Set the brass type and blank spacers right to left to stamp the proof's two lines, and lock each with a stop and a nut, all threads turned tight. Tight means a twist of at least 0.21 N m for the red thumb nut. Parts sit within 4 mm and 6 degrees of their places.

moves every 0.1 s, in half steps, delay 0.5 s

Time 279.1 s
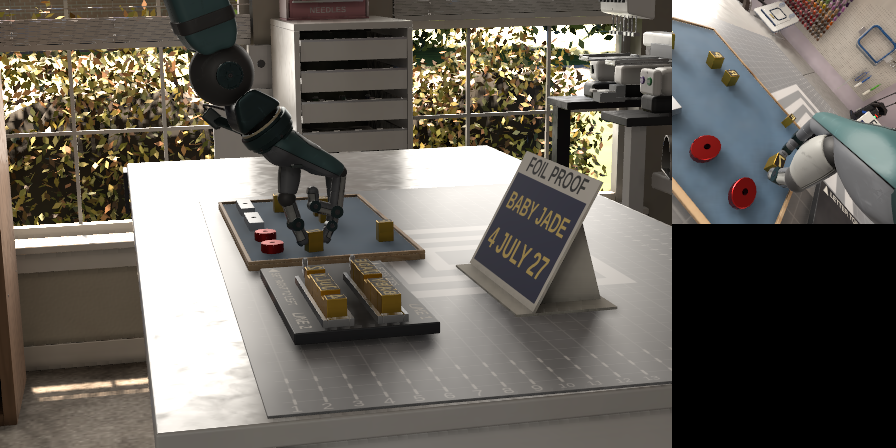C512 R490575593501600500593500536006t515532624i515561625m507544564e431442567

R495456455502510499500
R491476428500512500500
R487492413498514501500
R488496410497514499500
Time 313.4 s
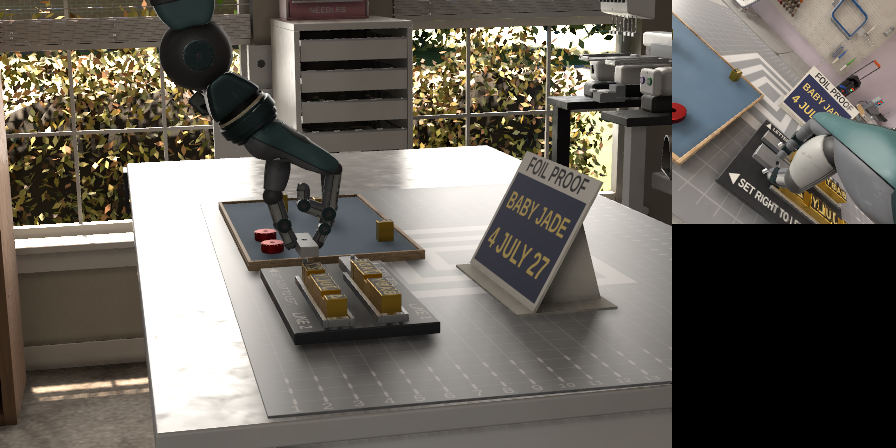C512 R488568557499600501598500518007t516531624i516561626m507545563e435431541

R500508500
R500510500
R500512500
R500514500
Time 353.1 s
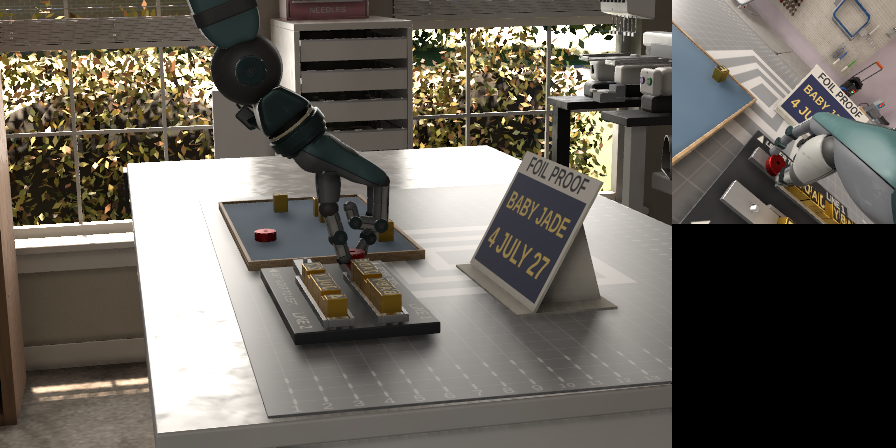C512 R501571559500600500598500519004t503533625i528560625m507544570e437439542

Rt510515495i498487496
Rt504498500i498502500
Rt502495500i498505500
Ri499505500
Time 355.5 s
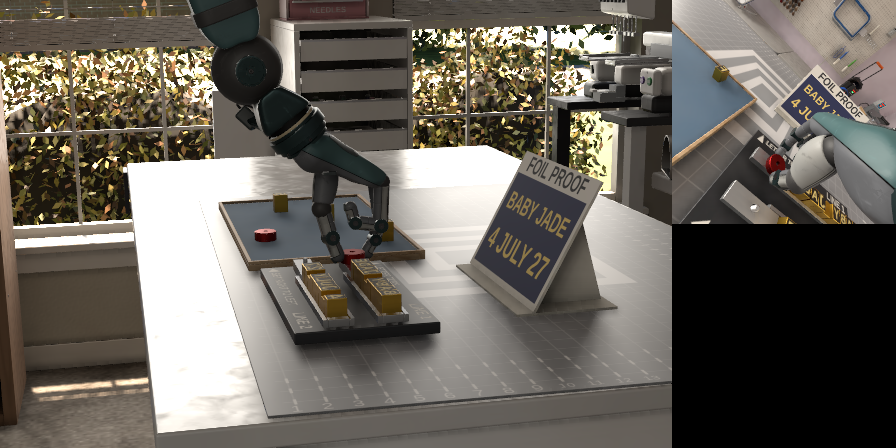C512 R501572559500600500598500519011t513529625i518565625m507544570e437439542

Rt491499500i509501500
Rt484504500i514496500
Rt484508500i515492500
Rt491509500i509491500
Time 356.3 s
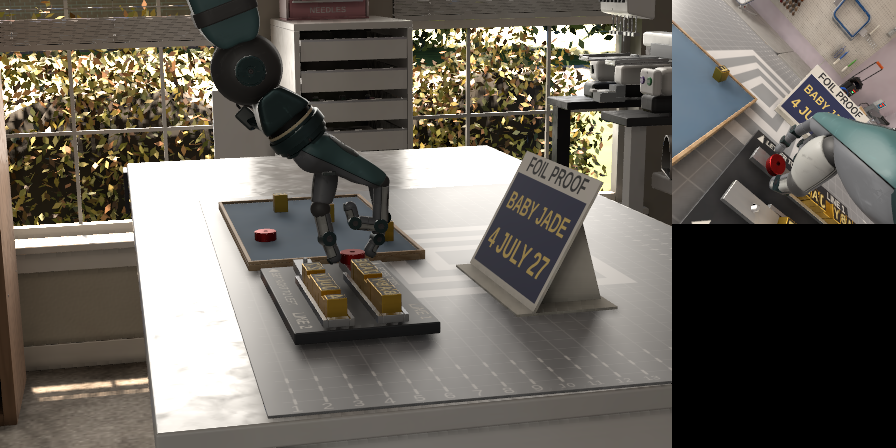C512 R501572559500600500598500519013t501527625i529566625m507544570e437439542

Ri494491497
Rt513508498i494491496
Rt513509497i493491495
Rt513511496i493490495
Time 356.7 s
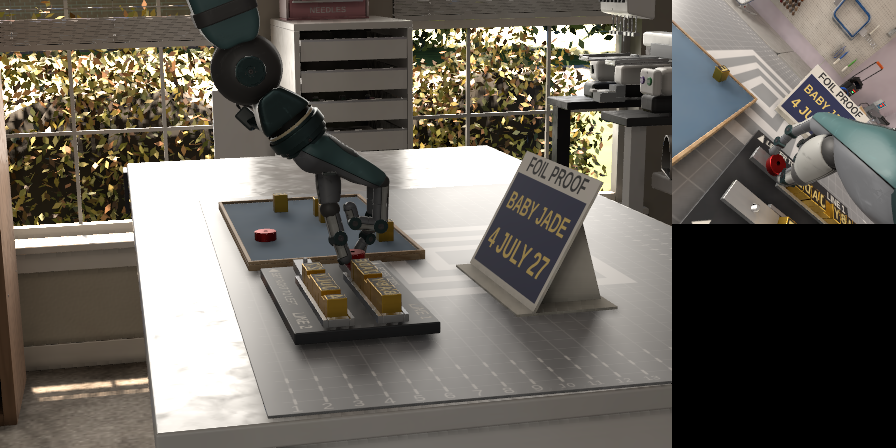C512 R501572559500600500598500519001t501536624i529559625m507544570e437439542

Rt513512496i493489496
Rt512513496i494488496
Rt511514496
Ri498487496
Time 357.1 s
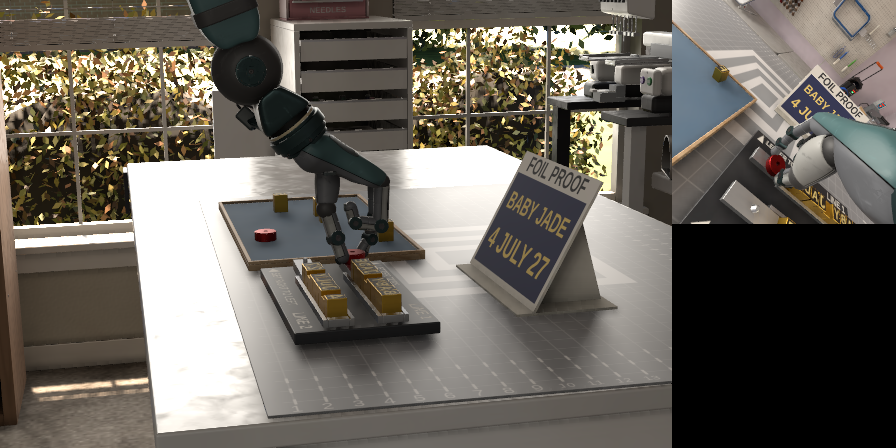C512 R501572559500600500598500519007t506531624i525562625m507544570e437439542

Rt503498499i498503500
Rt501496499i498506500
Rt499496500i500505500
R500500500t493498500i506502500
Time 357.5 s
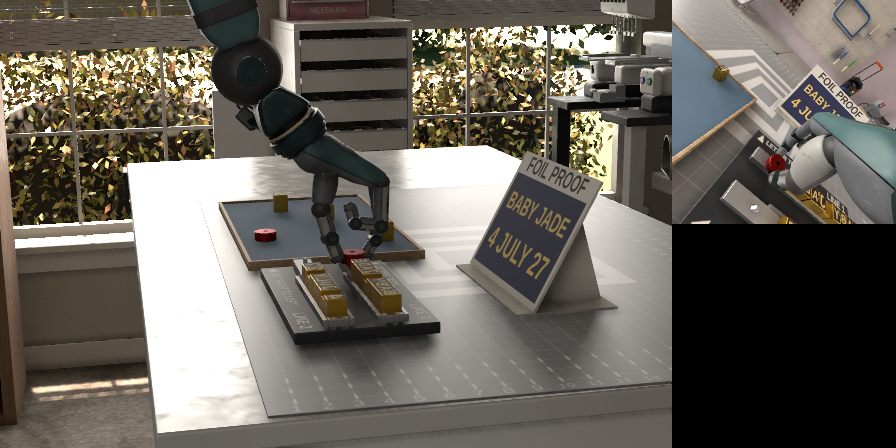C512 R501572559500600500598500519011t515528625i516565625m507544570e437439542

Rt486502500i513498500
Rt484507500i516493500
Rt488509500i511492500
Rt497510500i503491499
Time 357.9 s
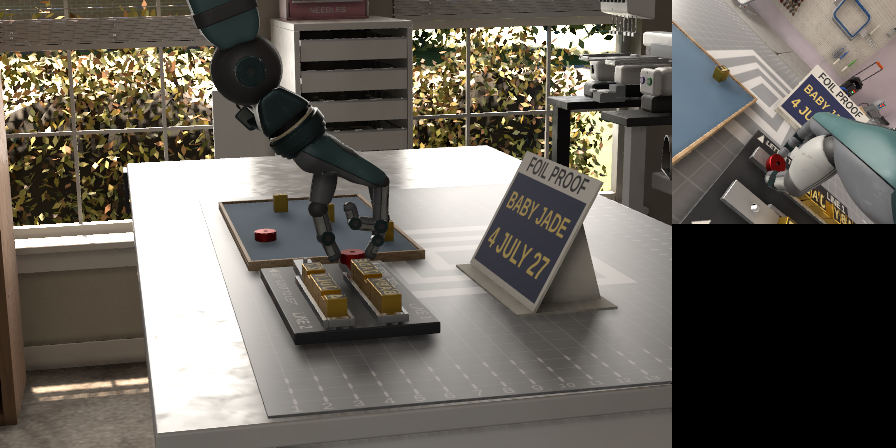C512 R501571559500600500598500519017t516525624i515569625m507544570e437439542

Rt506513499i495488497
Rt511514498i492486496
Rt512508499i494490497
Rt512507499i494491497
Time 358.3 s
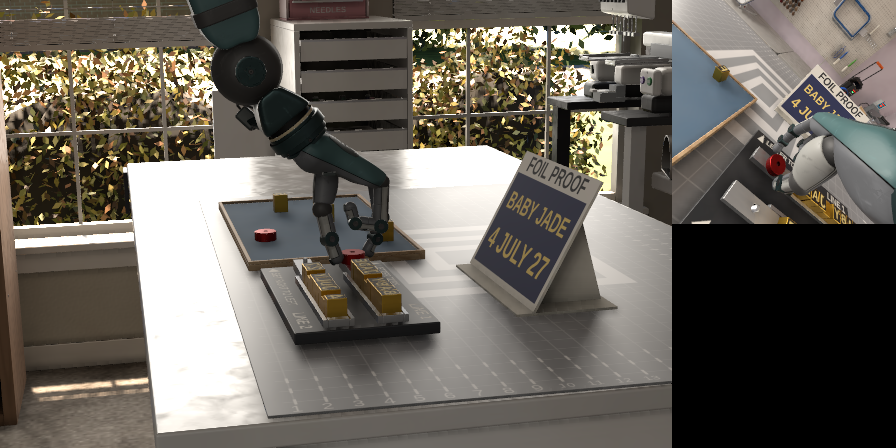C512 R501572559500600500598500519010t499529625i531564625m507544570e437439542

Rt512507499i494491496
Rt512509498i493491496
Rt513510497
Rt513511496i493490495
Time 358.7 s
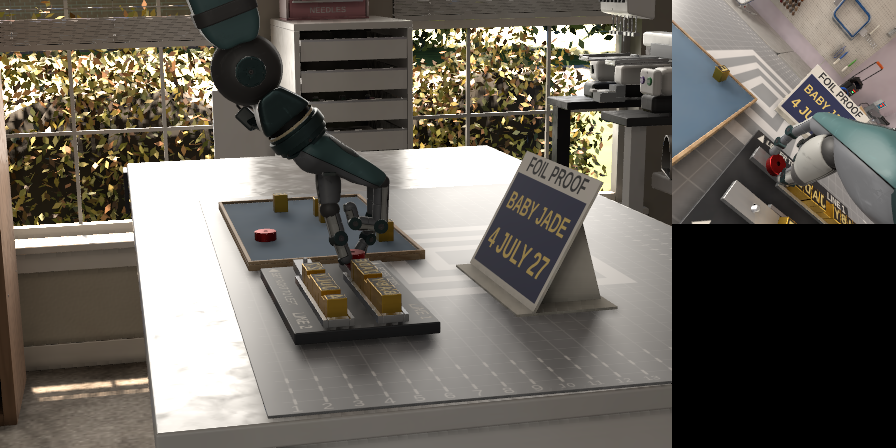C512 R501572559500600500598500519001t501535624i529559625m507544570e437439542

Rt513513495i494489495
Rt512514495i495488495
Ri498487496
Rt504499500i498501500
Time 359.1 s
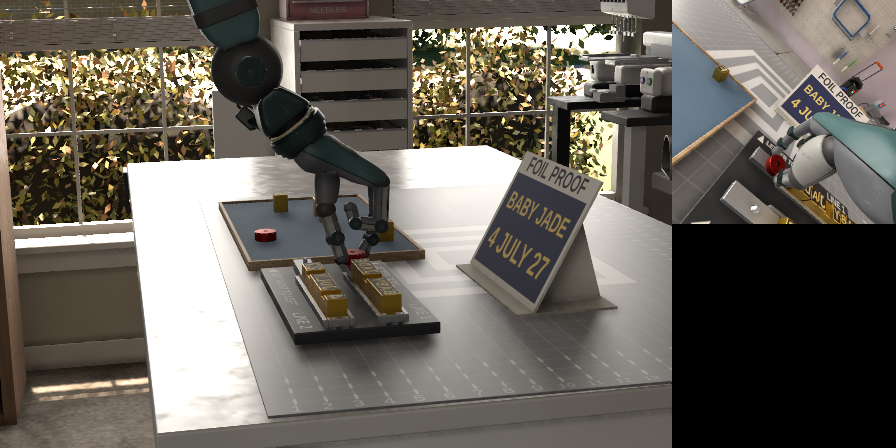C512 R501572559500600500598500519007t506531625i524562625m507544570e437439542

Rt502496500i499504501
Rt501496500i499505500
Rt496497500i503504500
Rt489500500i510500500
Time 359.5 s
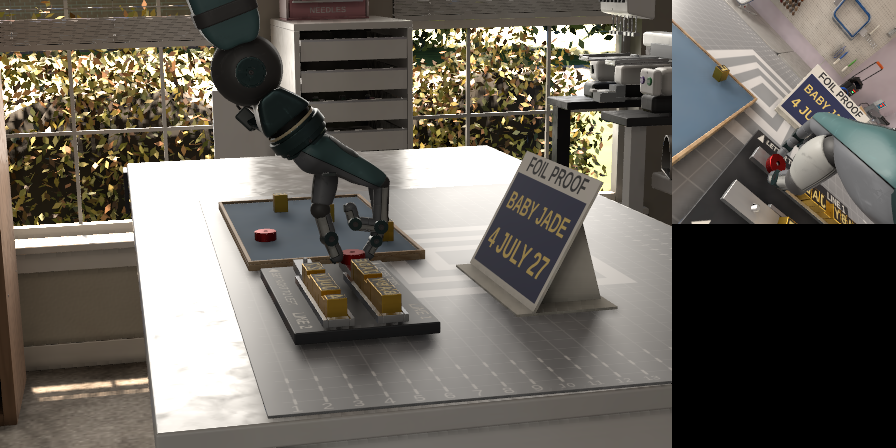C512 R501572559500600500598500519011t514528624i516565625m507544570e437439542

Rt484505500i515495500
Rt485508500i514492500
Rt493510499i507491499
Rt503512499i498489498
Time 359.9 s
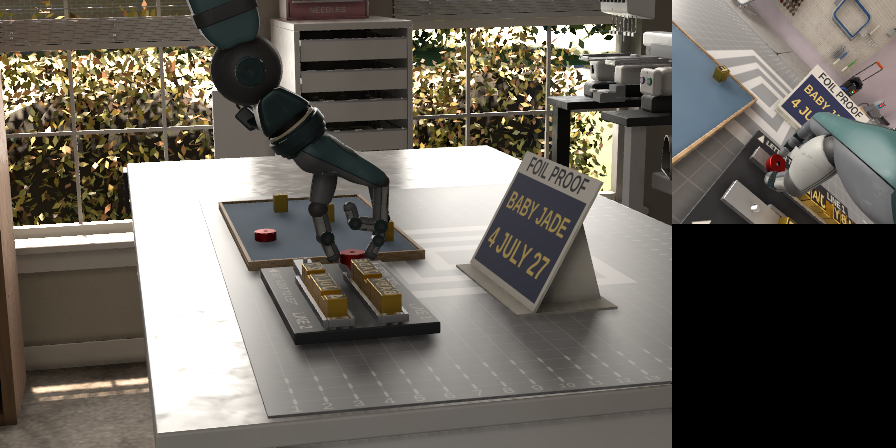C512 R501572559500600500598500519018t514524625i517570625m507544570e437439542

Rt511514498i493487496
Rt513509500i493490497
hold
Rt512507499i494491497
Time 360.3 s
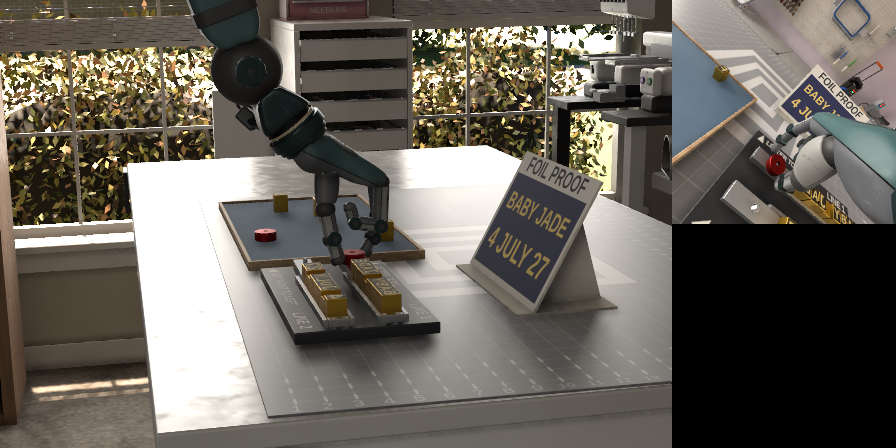C512 R501572559500600500598500519008t498531625i532563625m507544570e437439542

Rt512509498i494490496
Rt512509497i493490496
Rt513511496i493490495
Rt513512495i493489495
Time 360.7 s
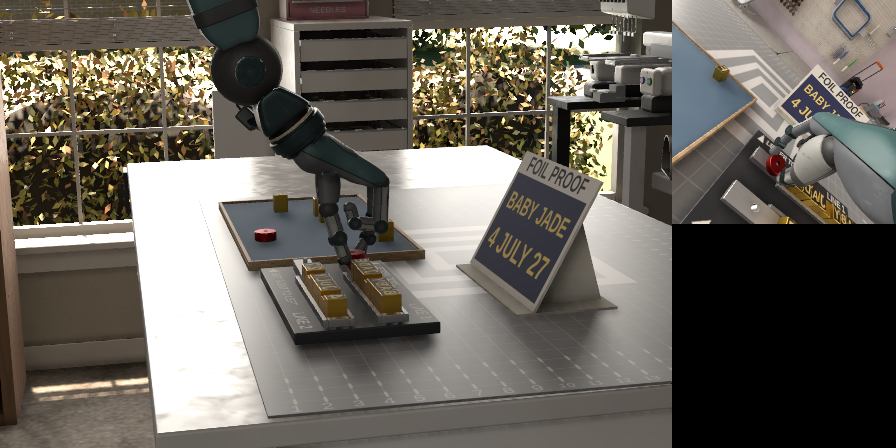C512 R501571559500600500598500519003t503534625i528560625m507544570e437439542

Rt512513495i494488495
Rt510514496i496487496
Rt505500500i497501500
Rt503498500i499504500
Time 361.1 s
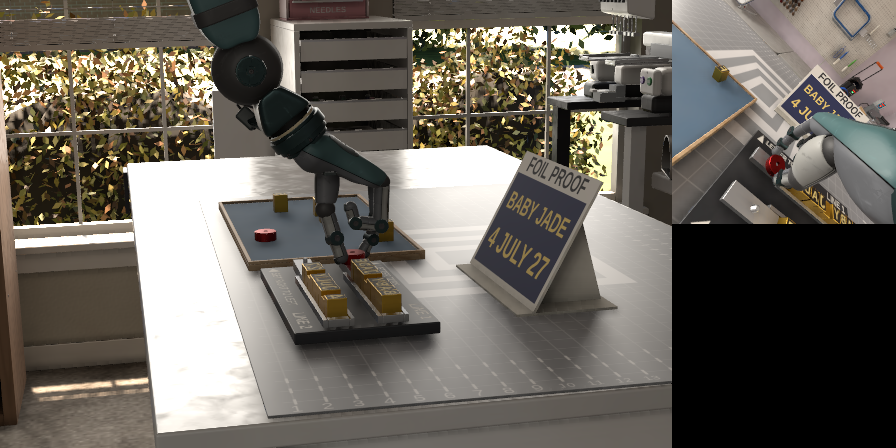C512 R501572559500600500598500519008t507530625i523563625m507544570e437439542

Rt502496500i499505500
Rt499497500i501504500
Rt491499500i507501500
Rt485503500i514497500
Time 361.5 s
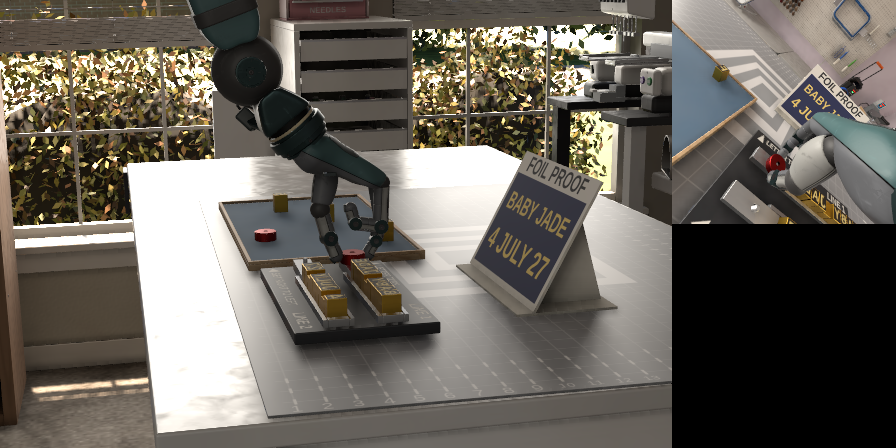C512 R501572559500600500598500519012t515528625i515565625m507544570e437439542

Rt483507500i515493500
Rt490509500i510492500
Rt499511499i501490499
Rt509514499i495487497
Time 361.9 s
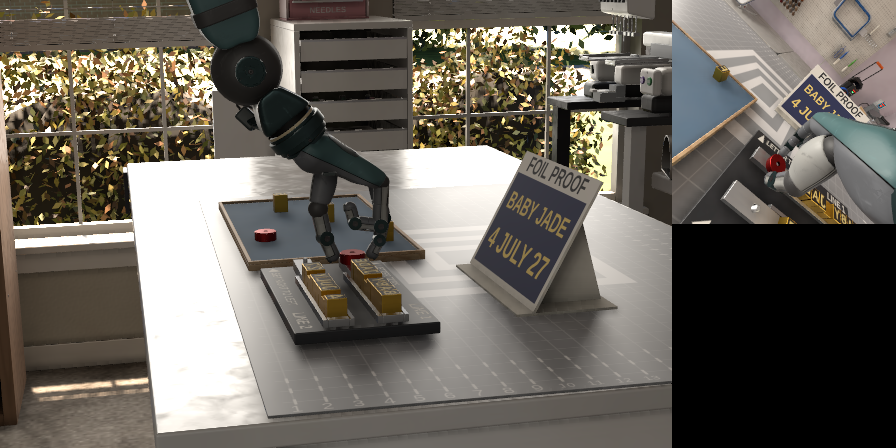C512 R501572559500600500598500519018t511524625i519570625m507544570e437439542

Rt511514498i492486496
Rt512507499i494490497
Rt512507499i494491496
Rt513507498i494491496
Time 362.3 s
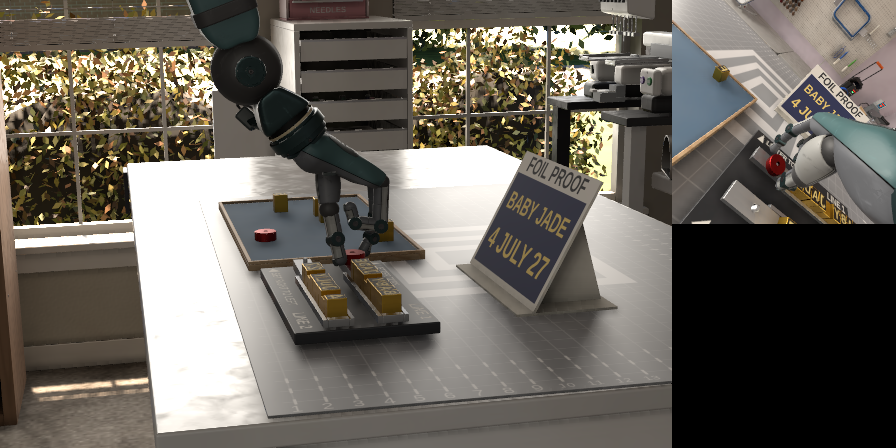C512 R501572559500600500598500519002t499535625i531560625m507544570e437439542

Rt513509497i493491495
Rt513510497i493490496
Rt513511496i493489495
Rt512513496i494488496
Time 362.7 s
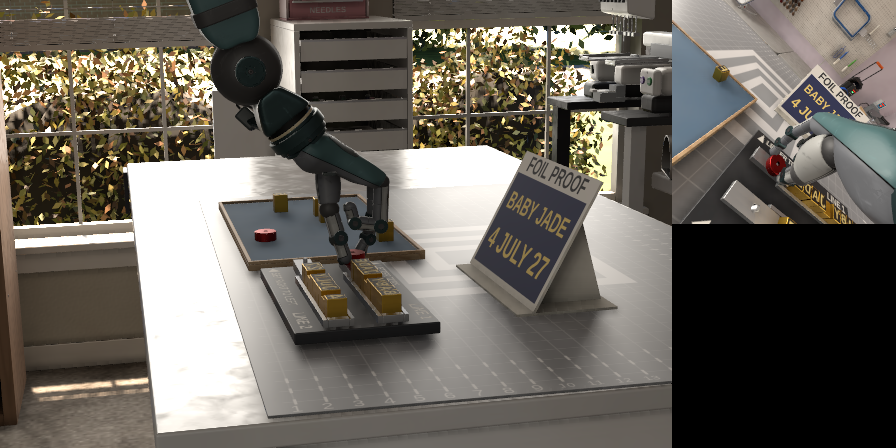C512 R501572559500600500598500519004t503533625i528560625m507544570e437439542

Rt511514496
Rt509515495i498487496
Rt504499500i498502500
Rt503496500i499505500
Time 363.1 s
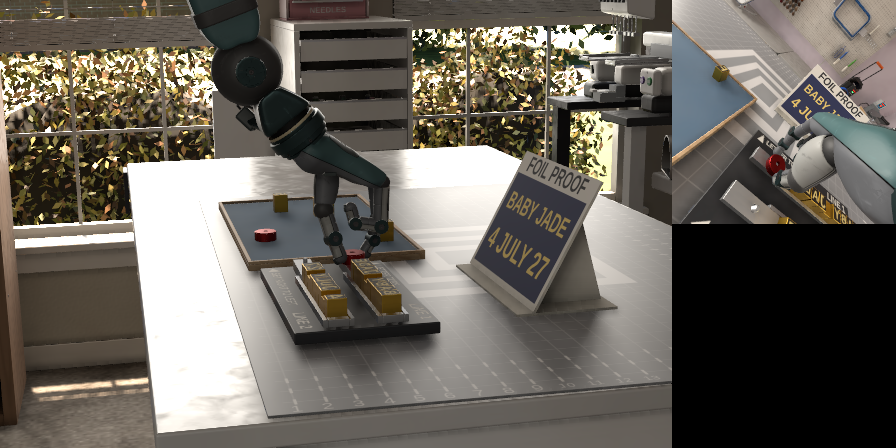C512 R501572559500600500598500519009t508530625i522563625m507544570e437439542

Rt501496500i499505500
R500500500t495497500i504503500
Rt487501500i511499500
Rt483506500i516494500
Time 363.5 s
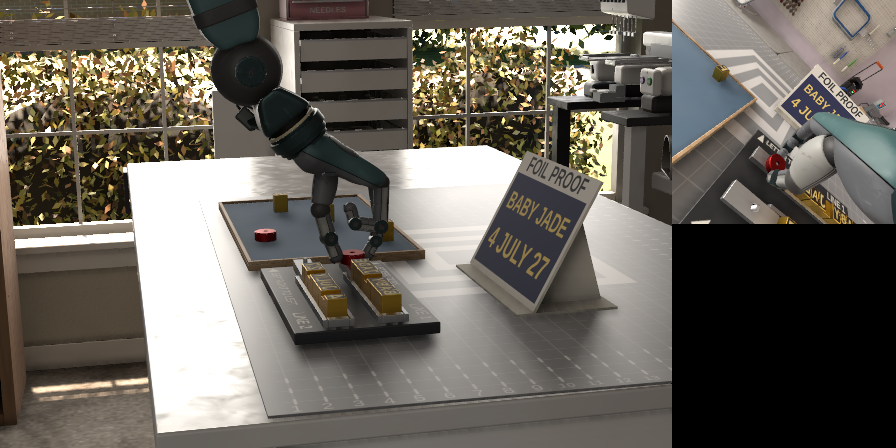C512 R501572559500600500598500519013t515527625i515566625m507544570e437439542

Rt486508499i514492499
Rt495510499i505491499
Rt505512499i496489498
Rt511514499i492486497
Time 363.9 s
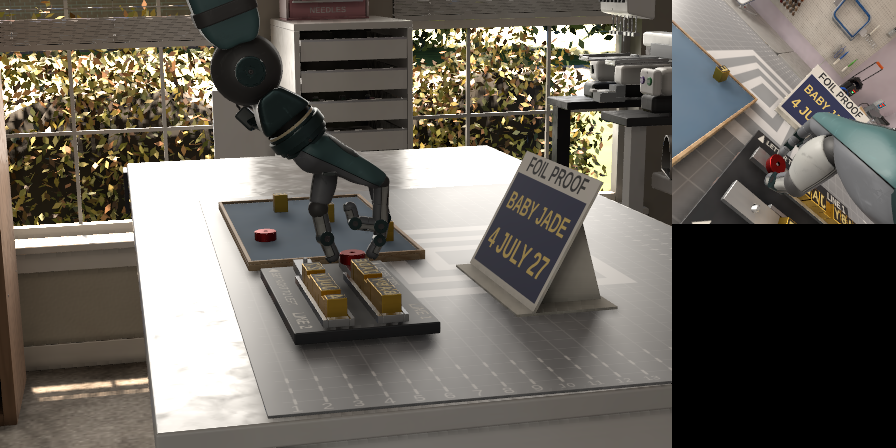C512 R501572559500600500598500519018t511524625i520569625m507544570e437439542

Rt512508500i493490497
hold
Rt512508499i494491496
Rt512509498i494491496
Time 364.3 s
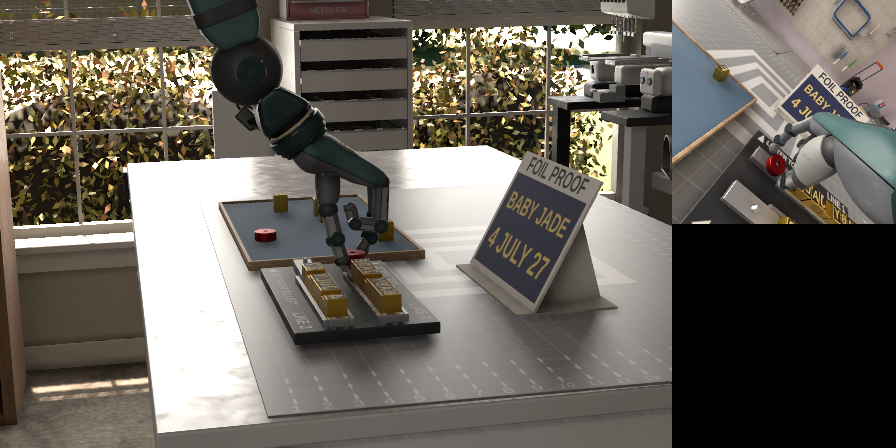C512 R501572559500600500598500519002t500535624i531559624m507544570e437439542

Rt513510496i493490495
Rt513511496i493490495
Rt513512495i494489495
Rt512514496i495488496
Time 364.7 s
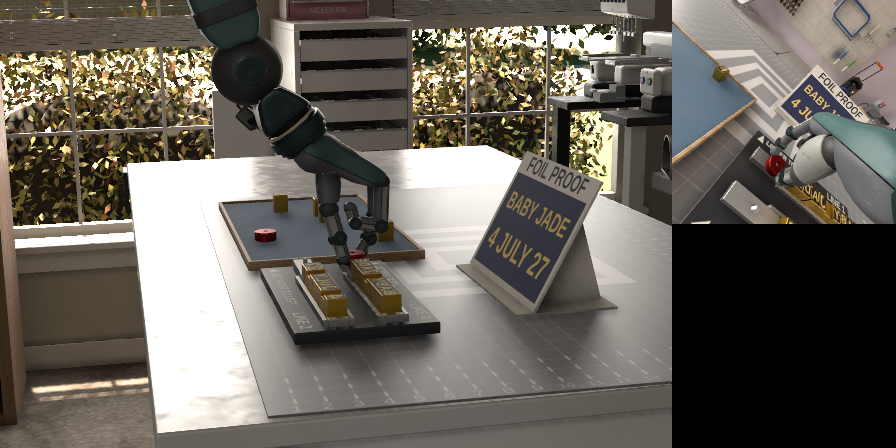C512 R501572559500600500598500519004t503533625i528560625m507544570e437439542

hold
Rt504499500i497501500
Rt502497499i498504500
Rt502495499i499505500
